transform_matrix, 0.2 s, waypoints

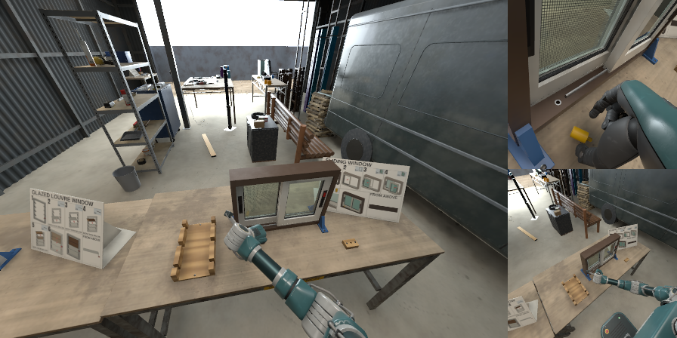R 587 -71 47, 24 12 -96, 43 -90 0, 25, tips 15 19 124, 15 75 125, 6 43 74, -10 40 66, -21 39 59. Base. Head -8 35. Camera 141 -14 750, 81 -11 -58, -14 -99 0
matrix: 0.870 0.433 0.237 0.587 0.417 -0.901 0.115 -0.071 0.264 -0.001 -0.965 0.047; gripper: 0.025; thumb: 0.015 0.019 0.124; index: 0.015 0.075 0.125; middle: 0.006 0.043 0.074; ring: -0.010 0.040 0.066; little: -0.021 0.039 0.059
base: 0.000 0.000 0.000
head: -0.141 0.610

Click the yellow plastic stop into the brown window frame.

matrix: 0.872 0.432 0.232 0.586 0.416 -0.902 0.115 -0.072 0.259 -0.003 -0.966 0.046; gripper: 0.024; thumb: 0.015 0.020 0.125; index: 0.015 0.074 0.126; ring: -0.010 0.040 0.065
head: -0.140 0.611
